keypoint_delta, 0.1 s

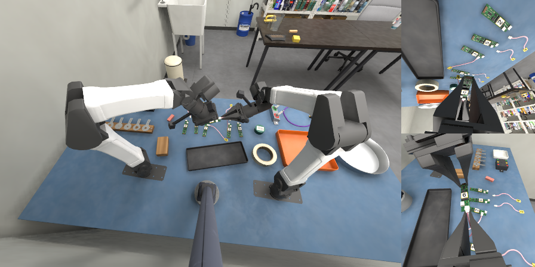R 105 486 395, -82 57 -5, -19 -19 96, 7. L 4 495 373, 40 86 30, -19 -24 95, 19. Camera 631, 0 84 53, 100 0 0

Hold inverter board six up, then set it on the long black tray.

R500500500499499507501501493 L500500500502502491498498510
